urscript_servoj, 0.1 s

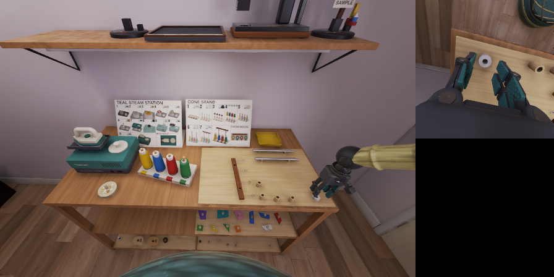R joints 144 58 1 117 -80 -45 35, 565 -496 68, 0 1 -100, 1 100 1, 46. Torso joints 705. Base. Camera 134 4 742, 75 5 -66, 6 -100 0
servoj([2.5144, 1.0178, 0.0207, 2.0496, -1.3949, -0.7846, 0.6050])
rq_move(151)
set_torso([0.705])
set_base([0.000, 0.000, 0.0000])

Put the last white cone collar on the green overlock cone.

servoj([2.4650, 1.0057, 0.0277, 2.0383, -1.4129, -0.7574, 0.6201])
